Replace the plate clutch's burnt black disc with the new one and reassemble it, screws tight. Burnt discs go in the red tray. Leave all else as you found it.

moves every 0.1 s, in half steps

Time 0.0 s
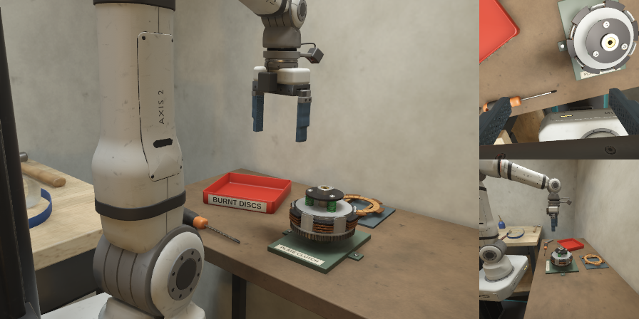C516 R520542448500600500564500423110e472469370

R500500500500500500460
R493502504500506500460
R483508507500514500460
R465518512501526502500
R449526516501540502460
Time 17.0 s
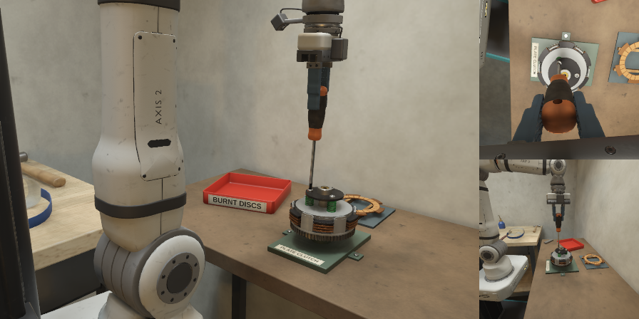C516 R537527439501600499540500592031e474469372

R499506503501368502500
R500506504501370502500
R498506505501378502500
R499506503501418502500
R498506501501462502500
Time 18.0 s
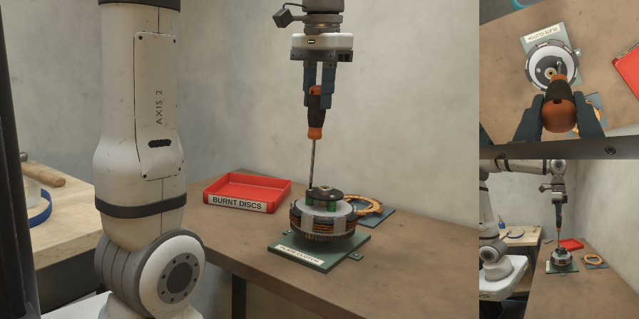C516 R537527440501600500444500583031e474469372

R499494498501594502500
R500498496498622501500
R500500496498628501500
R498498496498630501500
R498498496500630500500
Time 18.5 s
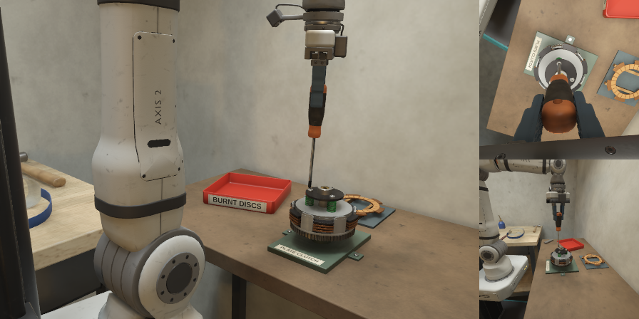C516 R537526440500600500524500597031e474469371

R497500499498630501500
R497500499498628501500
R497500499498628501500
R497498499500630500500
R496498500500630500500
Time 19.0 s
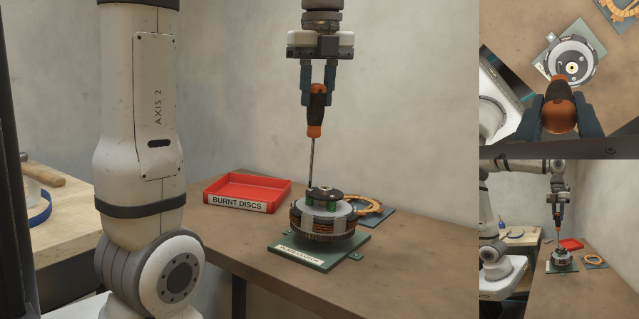C516 R536526439500600500599500510031e473469371

R496500502500630500500
R496500502498628501500
R496500502498630501500
R499498503500630500500
R500500504500630500500
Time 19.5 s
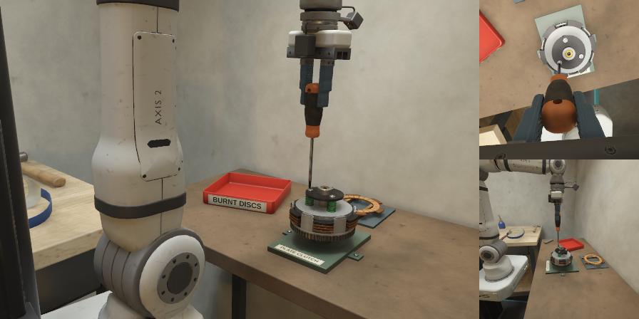C516 R535526440500600499553500415031e473469371

R499498503500628500500
R499500503501628502500
R502500504500630500500
R502500504500630500500
R504498503498630501500
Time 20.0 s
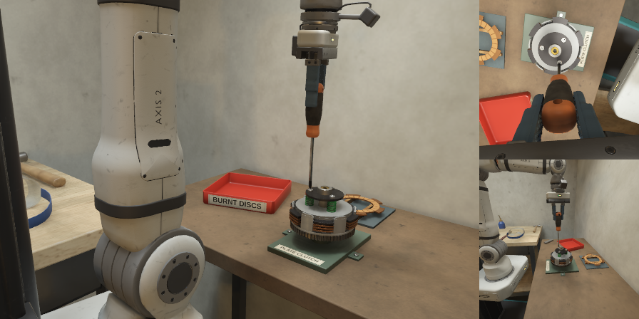C516 R536526441500600500448500415031e474469372

R503500501500622500500
R502508499500580500500
R500514500500526500500
R497512499500456500500
R497508499500404500500
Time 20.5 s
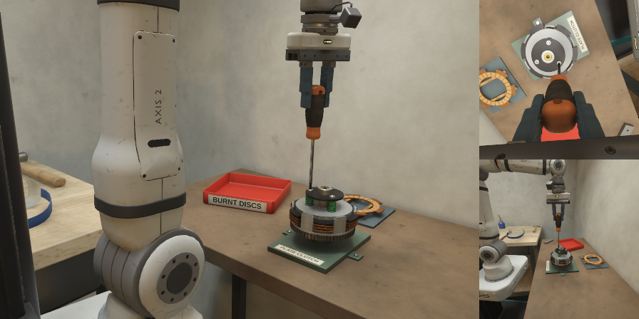C516 R536527441500600501415500447031e474469372

R497506499500376500500
R497506499500370500500
R499506498500368500500
R499506498500368500500
R501506497501368502500
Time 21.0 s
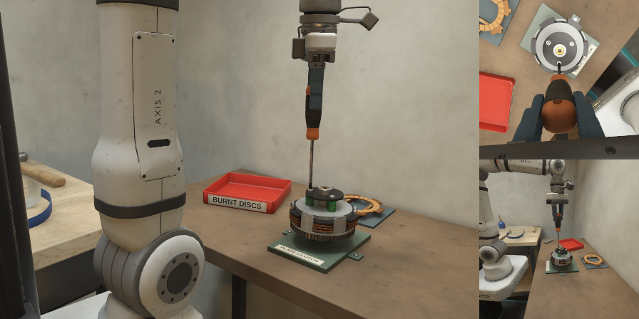C516 R535527440500600500495500400031e474469371

R501506497503368501500
R501506497503368501500
R500506500502368499500
R503506501500368500500
R503506501500368500500
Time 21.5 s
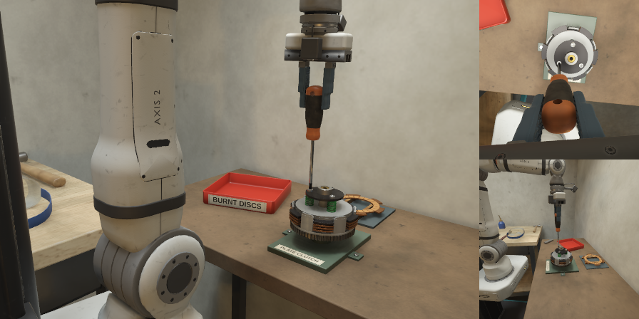C516 R536527439500600499592499461031e473469371

R503506501501368502500
R503506501503368501500
R503506501501368502500
R502506504501368502500
R502506504501368502500
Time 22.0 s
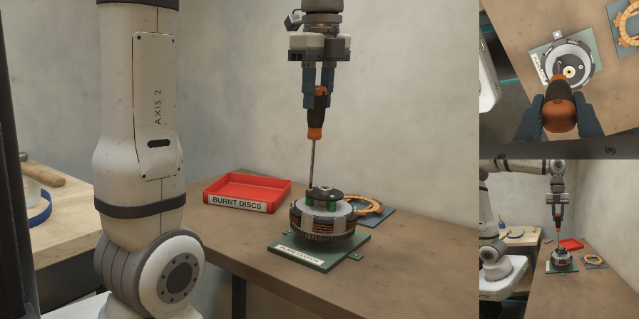C516 R537527439501600499576500566031e474469371

R502506504501368502500
R500506504501368502500
R500506504501368502500
R499506503501368502500
R499506503501378502500
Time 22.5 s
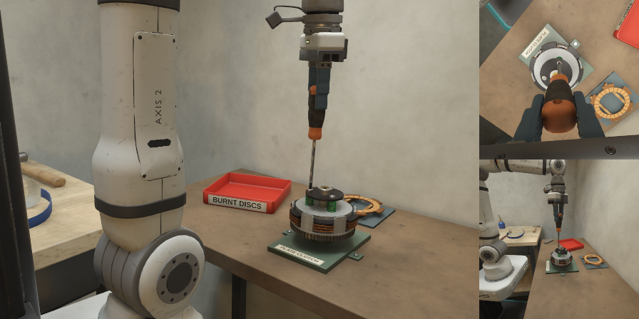C516 R537527440501600500475500597031e474469372

R499498503501418502500
R499492503501472502500
R500490500501540502500
R498492496501594502500
R500498496498622501500
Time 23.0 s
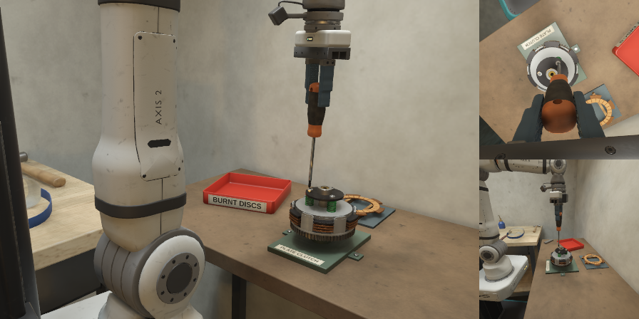C516 R537526440500600501470499595031e474469372

R500500496498628501500
R498500496498628501500
R496498497498630501500
R497498499498630501500
R497500499500630500500
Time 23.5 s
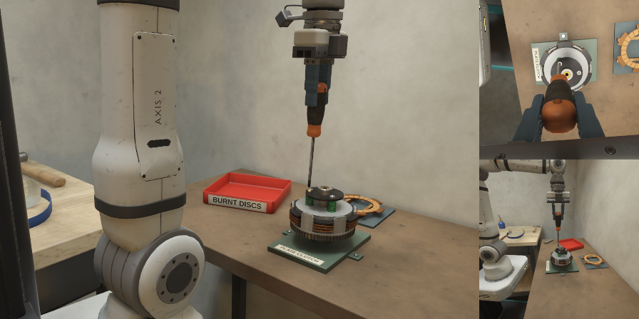C516 R536526439500600500572500570031e474469371

R497500499500628500500
R496500497500628500500
R496498502498630501500
R496500502498630501500
R496498502498630501500
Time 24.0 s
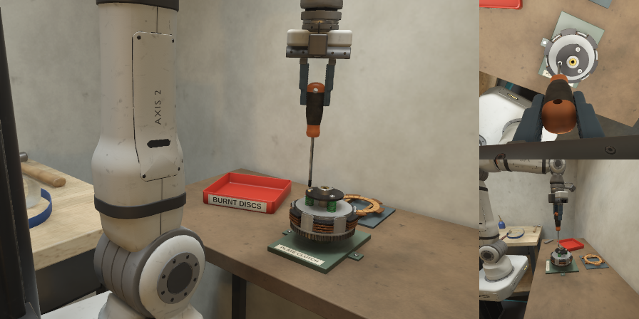C516 R536526439500600499594500467031e473469371

R498500501500630500500
R499498503500630500500
R499500503500628500500
R500500504500628500500
R500500504500630500500
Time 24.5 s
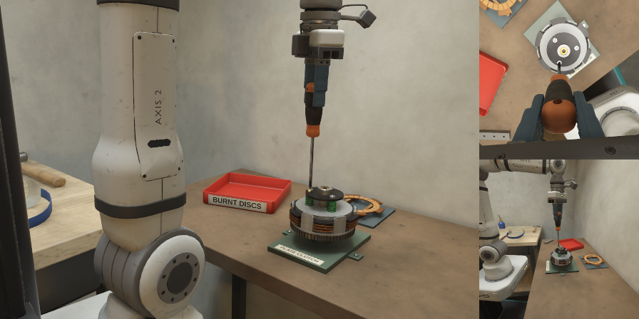C516 R535526440500600500512500401031e474469371

R500498504500630500500
R501500502501630502500
R503500501501630502500
R503500501500622500500
R503498501500580500500
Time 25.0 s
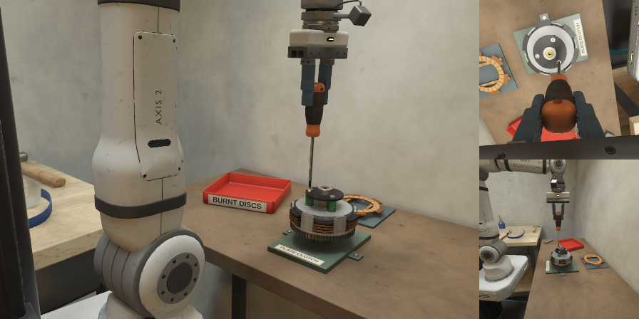C516 R536526441499600501417500444031e474469372

R500500500500534500500
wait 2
R500498500
hold
R502500499
R501504497
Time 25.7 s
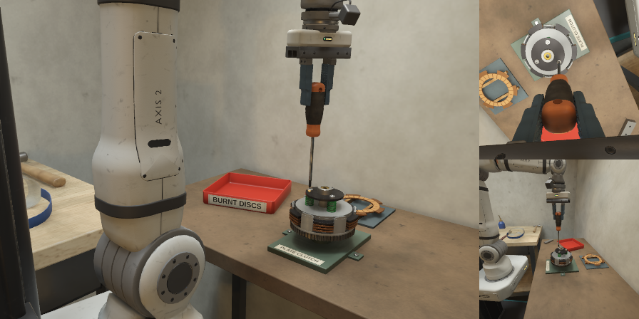C516 R536526441500600501410500457031e474469372

R501512497
R499512498500474500500
R497508499500426500500
R497506499500388500500
R497506499500372500500
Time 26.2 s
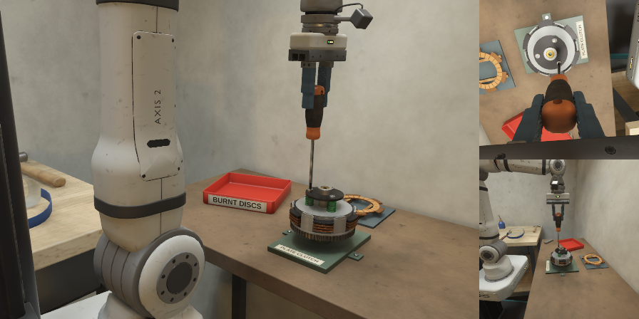C516 R536527440500600501435501424031e473469371

R497506499500370500500
R499506498500370500500
R499506498500370500500
R499506498500368500500
R501506497500368500500
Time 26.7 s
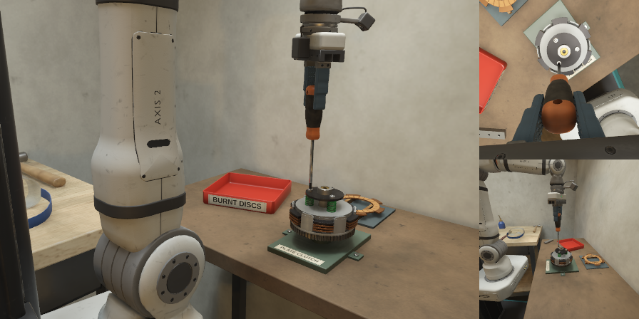C516 R535527439500600500539500408031e473469371

R502506499501370502500
R502506499501370502500
R502506499500370500500
R502506499500368500500
R503506501500368500500
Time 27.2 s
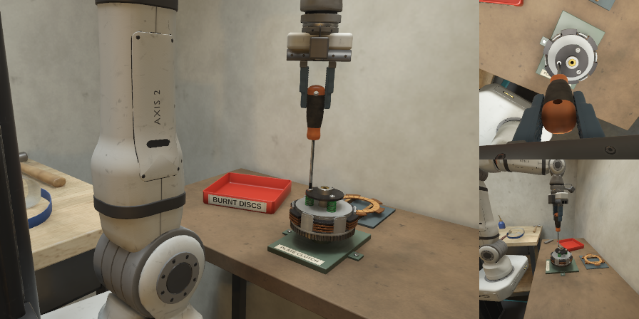C516 R536527439501600499600499494031e473469371

R503506501501370502500
R503506501500370500500
R502506504501370502500
R502506504500368500500
R502506504500368500500
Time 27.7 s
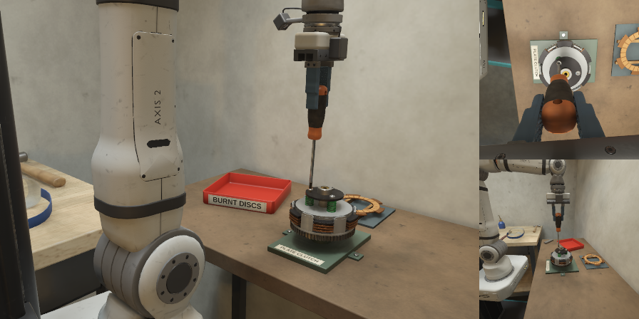C516 R537527439501600500550500587031e474469371

R500506504500370500500
R500506504501370502500
R500506504501370502500
R499502503501396502500
R499494503500442500500
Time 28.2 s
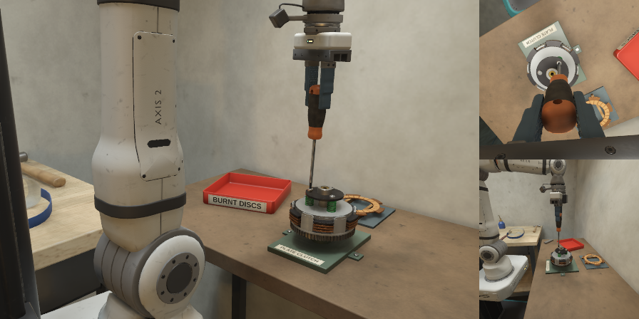C516 R537527440501600501449500586031e474469371

R498490501500508500500
R499490498500570500500
R500496496501612502500
R501500497498626501500
R498500496498628501500
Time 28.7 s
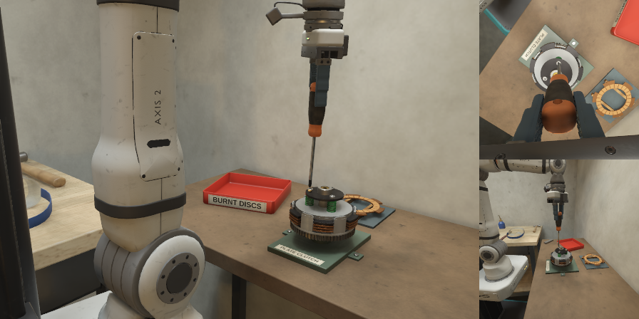C516 R537526440501600501492499600031e474469371

R498498496498628501500
R498498496500630500500
R499500498500630500500
R496500500500630500500
R496500500498630501500
